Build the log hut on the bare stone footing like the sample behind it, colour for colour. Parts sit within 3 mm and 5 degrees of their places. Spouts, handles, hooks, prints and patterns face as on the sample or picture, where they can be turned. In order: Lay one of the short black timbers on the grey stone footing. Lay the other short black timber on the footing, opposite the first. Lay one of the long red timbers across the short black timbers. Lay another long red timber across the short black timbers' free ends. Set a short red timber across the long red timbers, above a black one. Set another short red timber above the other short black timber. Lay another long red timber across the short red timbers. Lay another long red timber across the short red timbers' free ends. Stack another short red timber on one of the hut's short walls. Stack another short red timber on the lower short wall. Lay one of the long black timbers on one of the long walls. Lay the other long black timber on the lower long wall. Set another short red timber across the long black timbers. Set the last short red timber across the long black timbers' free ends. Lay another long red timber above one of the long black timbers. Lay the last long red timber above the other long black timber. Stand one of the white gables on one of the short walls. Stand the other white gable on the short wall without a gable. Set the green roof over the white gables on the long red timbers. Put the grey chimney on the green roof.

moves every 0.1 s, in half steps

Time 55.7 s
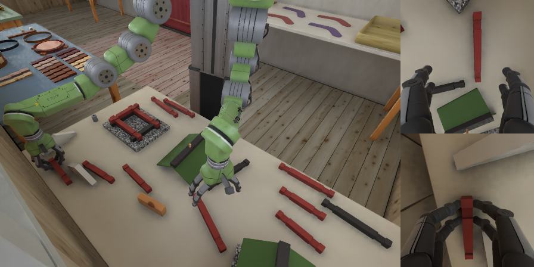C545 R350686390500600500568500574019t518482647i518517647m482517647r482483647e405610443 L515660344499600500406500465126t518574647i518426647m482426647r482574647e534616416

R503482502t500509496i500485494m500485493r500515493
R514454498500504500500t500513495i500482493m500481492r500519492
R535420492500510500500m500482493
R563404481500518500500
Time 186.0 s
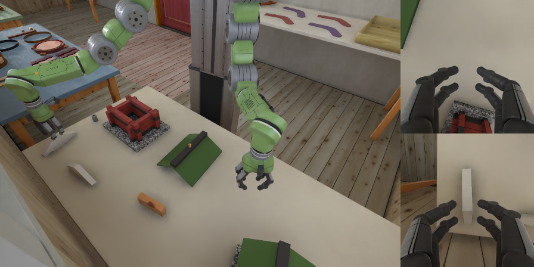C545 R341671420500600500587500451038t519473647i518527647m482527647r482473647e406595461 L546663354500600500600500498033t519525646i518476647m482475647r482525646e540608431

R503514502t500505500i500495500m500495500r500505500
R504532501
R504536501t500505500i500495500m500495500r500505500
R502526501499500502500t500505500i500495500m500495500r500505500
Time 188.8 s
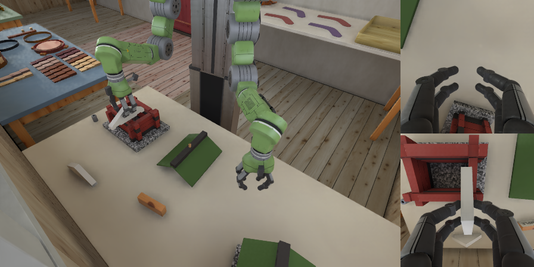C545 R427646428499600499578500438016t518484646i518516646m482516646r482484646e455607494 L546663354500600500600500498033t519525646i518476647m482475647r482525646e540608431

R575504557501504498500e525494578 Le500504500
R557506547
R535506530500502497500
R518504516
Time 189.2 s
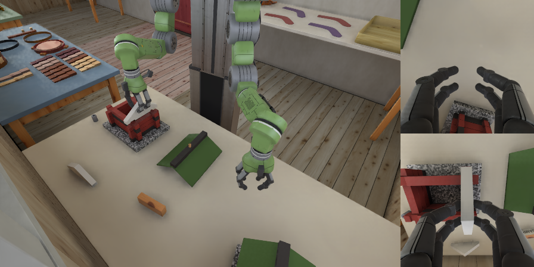C545 R438647436499600499577500436016t518484646i518516646m482516646r482484646e459606507 L546663354500600500600500498033t519525646i518476647m482475647r482525646e540608431

R507502508
hold
hold
hold
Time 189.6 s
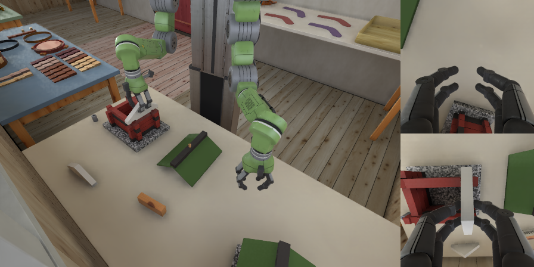C545 R438648437500600499577500436016t518484646i518516646m482516646r482484646e459606508 L546663354500600500600500498033t519525646i518476647m482475647r482525646e540608431

R499498502501500498500
R498502503
R498506503
R498508503
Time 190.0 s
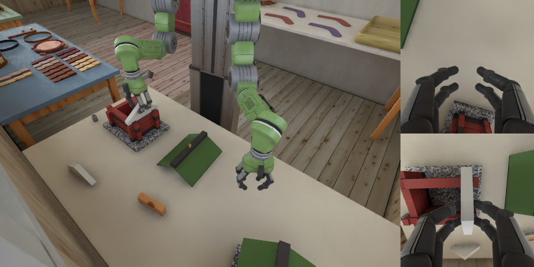C545 R438649437501600500577500437016t518484646i518516646m482516646r482484646e459607508 L546663354500600500600500498033t519525646i518476647m482475647r482525646e540608431

R499508502501500498500
R499508502
R499510502
R499508502
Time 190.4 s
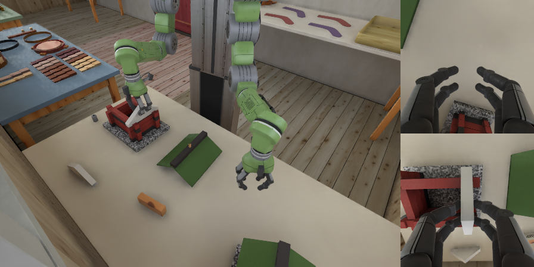C545 R438652437501600501577499436016t518484646i518516646m482516646r482484646e460607508 L546663354500600500600500498033t519525646i518476647m482475647r482525646e540608431

R500506503
R500504503
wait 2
Rt500507497i500489496m500489496r500510496
R500496500t500501500i500498500m500498500r500502500
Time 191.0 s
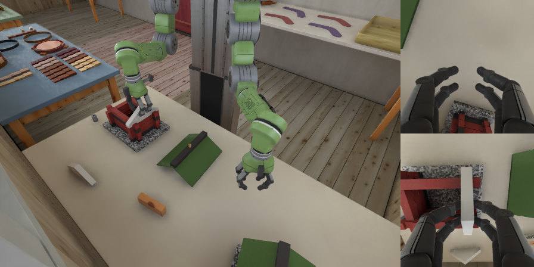C545 R438653437501600501577499436017t518484646i518517646m482516646r482484646e460608508 L546663354500600500600500498033t519525646i518476647m482475647r482525646e540608431

Rt500499500i500501500m500501500r500499500
Rt500499500i500502500m500501500r500499500
R500496503t500498500i500502500m500502500r500499500
Rt500498500i500502500m500502500r500498500
R499494502t500493500i500507500m500508500r500493500
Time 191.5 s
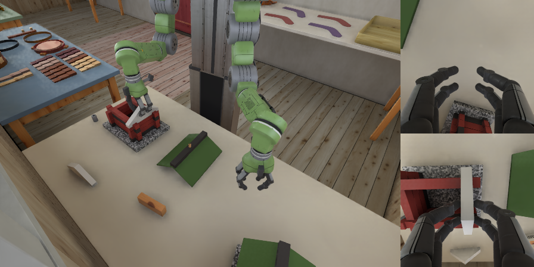C545 R438653437501600501577499437023t518480647i518520647m482519647r482481647e460608508 L546663354500600500600500498033t519525646i518476647m482475647r482525646e540608431

R499490502t500492500i500508500m500508500r500492500
R499484502
R498474499500498503500
R492456491500492503500r500498500
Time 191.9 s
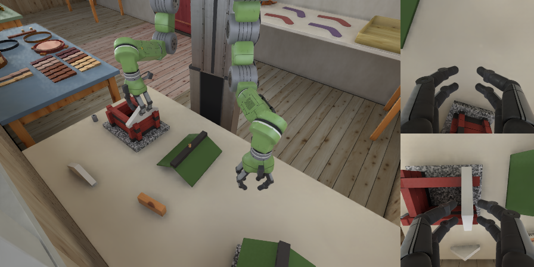C545 R437649437500600501578500437038t518473647i518527647m482527647r482474647e459607507 L546663354500600500600500498033t519525646i518476647m482475647r482525646e540608431

R481442480500482500500
R461452462500466500500
R445472441500452500500
R432488428500442500500
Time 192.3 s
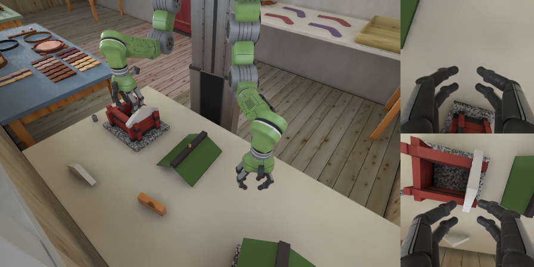C545 R428641427501600501592500460038t518473647i518527647m482527647r482473647e456602496 L546663354500600500600500498033t519525646i518476647m482475647r482525646e540608431

R425494421499436502500
R422500418497434500500
R424506419497432500500
R424522419499432502500
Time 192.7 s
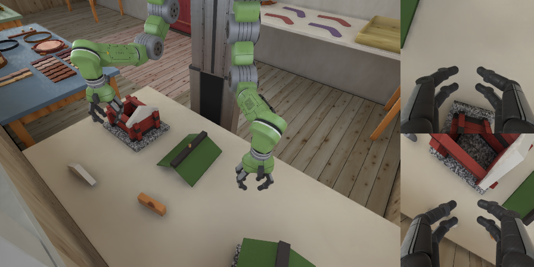C545 R412643410501600501600499507038t518473647i518527647m482527647r482473647e447599478 L546663354500600500600500498033t519525646i518476647m482475647r482525646e540608431

R424540419498432503500
R424558419496434502500
R424572419497434500500
R424578419497434500500
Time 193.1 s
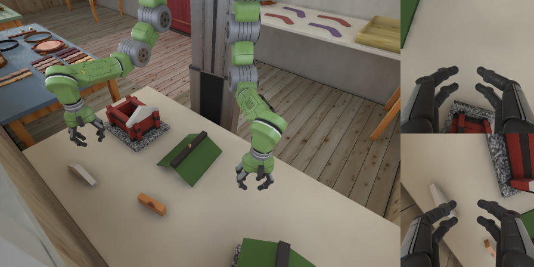C545 R396656393501600502585498553038t518473647i518527647m482527647r482473647e436598460 L546663354500600500600500498033t519525646i518476647m482475647r482525646e540608431

R427576422496436502500
R438568433496444502500e449464426 Le500504500
R451558446496454502500
R470536466496472502500
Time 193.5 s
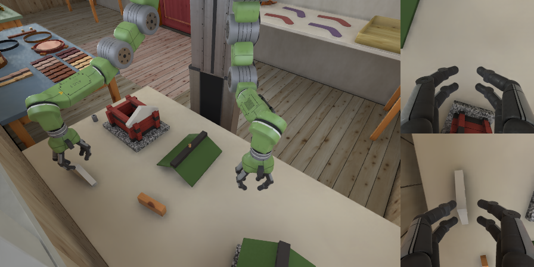C545 R384670380501600502560498580038t518473647i518527647m482527647r482473647e425590444 L546663354500600500600500498033t519525646i518476647m482475647r482525646e540609431

R485516483496486502500
R497506495496494502500
hold
hold
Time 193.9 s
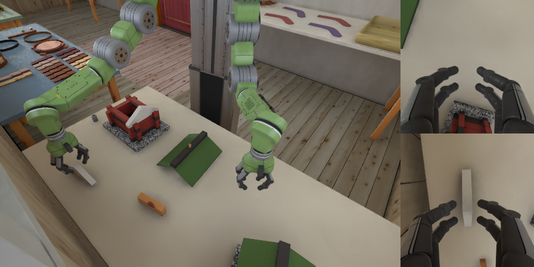C545 R383671378500600501557499582038t518473647i518527647m482527647r482473647e423589441 L546663354500600500600500498033t519525646i518476647m482475647r482525646e540609431

hold
R502516501t500503500i500497500m500497500r500503500
R504534501t500505500i500495500m500494500r500505500
R504538501497500500500t500505500i500495500r500505500
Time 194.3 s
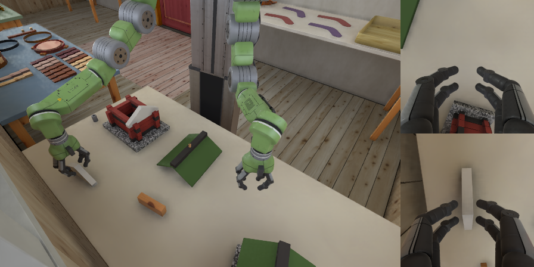C545 R383676378500600501557499582031t518477647i518524647m482523647r482476647e422589440 L546663354500600500600500498033t519525646i518476647m482475647r482525646e540609431

R503528502t500505500i500495500m500494500r500505500
R502514504t500505500i500495500m500494500r500505500
R500504503t500505500i500495500m500494500r500505500
Rt500505500i500495500m500494500r500505500
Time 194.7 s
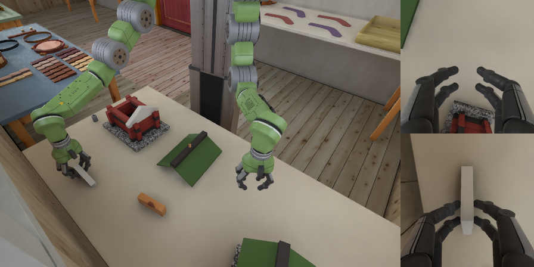C545 R383680378500600500557500582020t518482647i518519647m482517647r482481647e422589440 L546663354500600500600500498033t519525646i518476647m482475647r482525646e540609431

R501494506500502500500t500505500i500494500m500497500r500505500
R501482511500506500500t500502499i500495498m500495498r500504498
R499464517500512500500t500507497i500489496m500488495r500511496
R496432535500530500500t500512495i500482492m500481492r500517493
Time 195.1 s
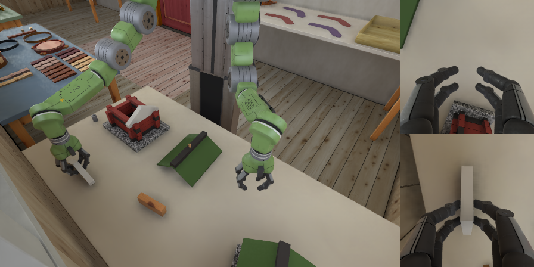C545 R383675380500600500562500578017t518483647i518517647m482516647r482482647e423591442 L546663354500600500600500498033t519525646i518476647m482475647r482525646e540609431

R495404555500550500500t500513494i500482492r500519492
R493386573500566500500m500482492
R491382582501576498500t500512495
R490390584501580498500r500518493
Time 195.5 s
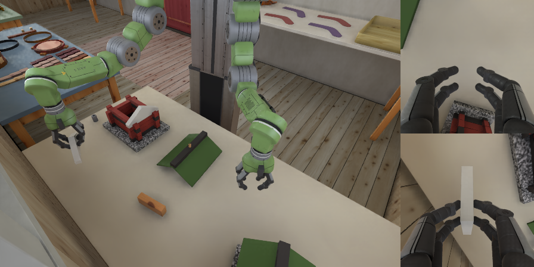C545 R381653395499600498591501541016t518484646i518516646m482515646r482483646e428594456 L546663354500600500600500498033t519525646i518476647m482475647r482525646e540609431

R488402583501580498500
R487432584502580497500
R489464585502580497500
R489486585504580498500
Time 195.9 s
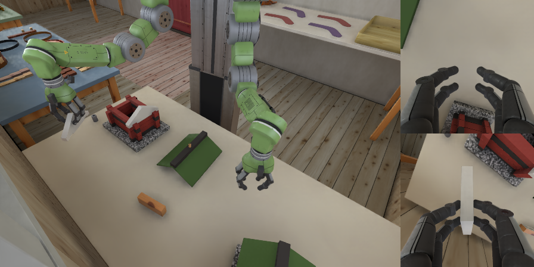C545 R379641412500600499599500485016t518484646i518516646m482515646r482483646e431595466 L546663354500600500600500498033t519525646i518476647m482475647r482525646e540609431

R490494584503578500500
R491498577501572498500
R492498565501562498500
R495498545503542500500
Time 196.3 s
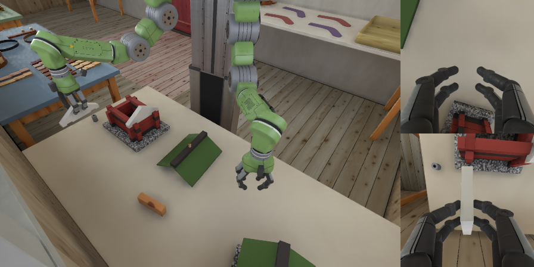C545 R377641426500600499580500441016t518484646i518516646m482515646r482483646e434598474 L546663354500600500600500498033t519525646i518476647m482475647r482525646e540609431

R499498524503522500500
R500498510
hold
R500496503500500500500
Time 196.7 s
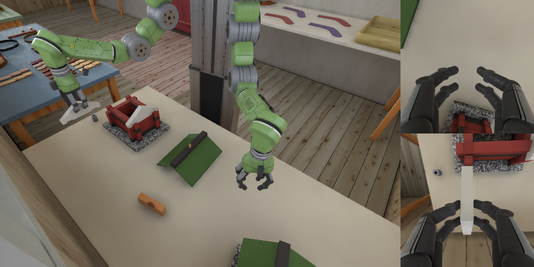C545 R377641428500600500577500436016t518484646i518516646m482515646r482483646e435598475 L546663354500600500600500498033t519525646i518476647m482475647r482525646e540609431

hold
B499500500
B492501500
B479504500
B463507501
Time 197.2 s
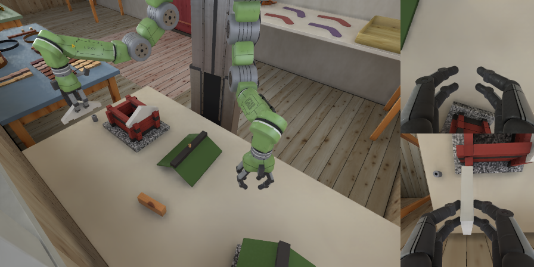C545 R378642430500600500577500436016t518484646i518516646m482515646r482483646e437598478 L548663356501600500600499498033t519525646i518476647m482475647r482525646e542609434

B450509501
R513488513 B443510501
B441511501
B443510501
